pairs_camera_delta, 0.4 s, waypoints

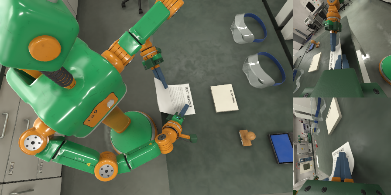R 172 44 762, 49 -50 72, -17 75 63, 0. L 77 -50 769, 43 89 15, -79 29 54, 2. Camera 1610, -13 -35 -93

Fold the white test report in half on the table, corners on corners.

R: position x=+0 y=+1 z=+2 rotation rx=-0.2 ry=-0.2 rz=+0.1 grip=+1 | L: position x=-5 y=+6 z=+9 rotation rx=+3.8 ry=+15.1 rz=-5.6 grip=-2
